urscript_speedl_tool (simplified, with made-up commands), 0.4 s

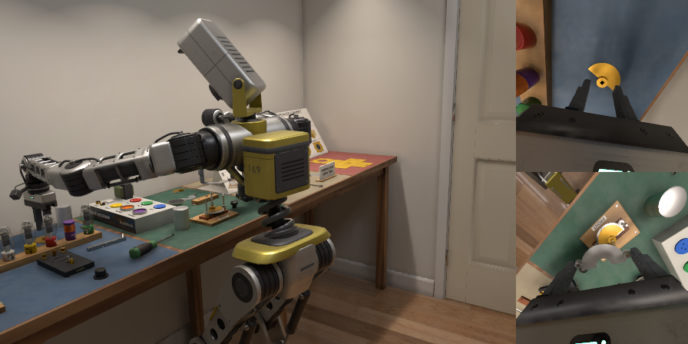R -156 359 1572, 2 100 -4, -92 0 -40, 100. L -703 463 1407, 1 100 0, -82 0 58, 42. Base. Camera 501, -1 21 98, 100 4 0

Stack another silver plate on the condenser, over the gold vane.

right: speedl(in_tool([0.034, 0.048, 0.050, 0.06, 0.00, -1.07]), a=5)
right: rq_move(43)
left: speedl(in_tool([0.000, 0.000, 0.000, 0.00, 0.00, 0.00]), a=5)
left: rq_move(158)
set_base([0.000, 0.000, 0.000])
